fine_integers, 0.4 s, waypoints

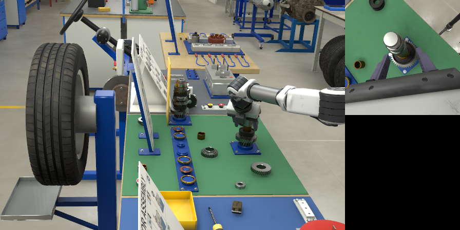R 623 -167 104, -29 -50 -82, -86 51 0, 62. Base. Camera 1024 1284 748, -8 -92 -38, -100 7 4
62332,-16735,10402,12799,-22378,4042,6178,0,0,0

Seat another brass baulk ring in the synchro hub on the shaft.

70303,-16520,11799,13956,-21790,4413,6178,2,29,5
